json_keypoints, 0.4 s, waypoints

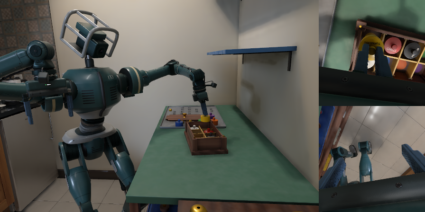R 372 -272 270, 0 0 -100, 0 -100 0, 110. L 362 485 135, 12 17 -98, 81 -59 0, 14. Base. Camera 1141 -403 443, -78 58 -22, 60 79 -5
{"right": {"points": [371.6, -272.6, 389.9, 371.7, -207.5, 269.9, 371.6, -337.5, 269.9]}, "left": {"points": [347.5, 464.2, 252.7, 375.6, 474.7, 135.3, 348.4, 494.6, 135.4]}, "base": [0.0, 0.0, 0.000]}

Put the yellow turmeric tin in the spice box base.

{"right": {"points": [371.6, -272.5, 390.0, 371.6, -207.5, 270.0, 371.5, -337.5, 269.9]}, "left": {"points": [349.7, 465.3, 219.7, 376.7, 476.2, 102.4, 352.9, 493.8, 102.3]}}
